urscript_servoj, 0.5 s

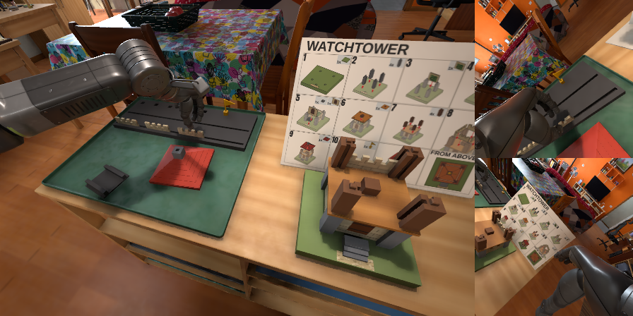R joints 150 81 -78 100 -79 103 -169, 429 -431 307, 0 0 -100, 98 22 0, 96, tips 15 -12 123, 21 106 124, 4 106 125, -13 107 122, -28 104 102. L joints 121 47 -97 92 71 -65 41, 674 235 80, 1 8 -100, -99 14 0, 21, tips 15 -29 124, 23 -65 125, 7 -64 125, -10 -40 66, -21 -39 59. Torso joints 89. Base. Camera 249 15 422, 65 16 -74, 17 -98 -6
servoj([2.6129, 1.4215, -1.3548, 1.7447, -1.3796, 1.8056, -2.9540]) # right
rq_move(0) # right
set_thumb([0.015, -0.012, 0.123]) # right
set_index([0.021, 0.106, 0.124]) # right
set_middle([0.004, 0.106, 0.125]) # right
set_ring([-0.013, 0.107, 0.122]) # right
set_little([-0.028, 0.104, 0.102]) # right
servoj([2.1035, 0.8145, -1.6859, 1.5980, 1.2358, -1.1264, 0.7096]) # left
rq_move(199) # left
set_thumb([0.015, -0.029, 0.124]) # left
set_index([0.023, -0.065, 0.125]) # left
set_middle([0.007, -0.064, 0.125]) # left
set_ring([-0.010, -0.040, 0.066]) # left
set_little([-0.021, -0.039, 0.059]) # left
set_torso([0.089])
set_base([0.000, 0.000, 0.0000])

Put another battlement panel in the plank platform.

servoj([2.6153, 1.4204, -1.3531, 1.7435, -1.3792, 1.8087, -2.9536]) # right
servoj([2.0716, 0.8445, -1.6945, 1.5648, 1.2287, -1.0801, 0.6664]) # left
rq_move(198) # left
set_index([0.023, -0.064, 0.126]) # left
set_ring([-0.010, -0.041, 0.066]) # left
set_base([0.000, 0.000, 0.0002])
